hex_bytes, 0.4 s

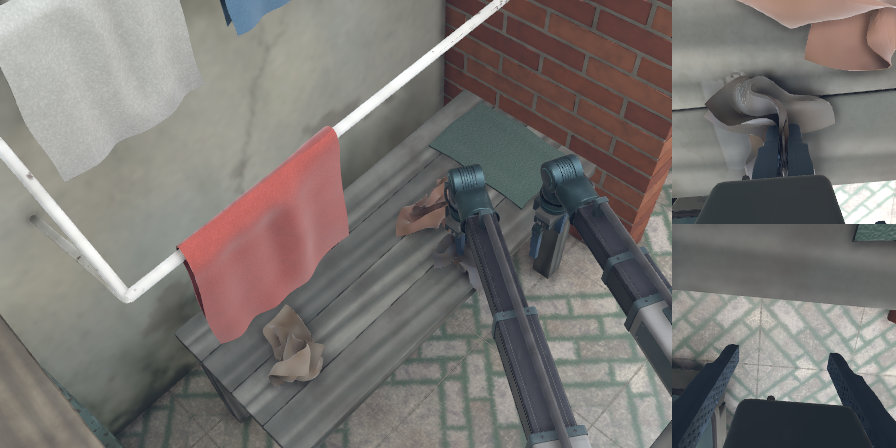R 325 1400 924, 0 100 1, 72 0 70, 80. L 137 1400 917, 0 100 0, 72 0 69, 5. Camera 1903, -9 81 58, 99 11 0

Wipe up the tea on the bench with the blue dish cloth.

8018008008008008000008DE46D801800800800FFF
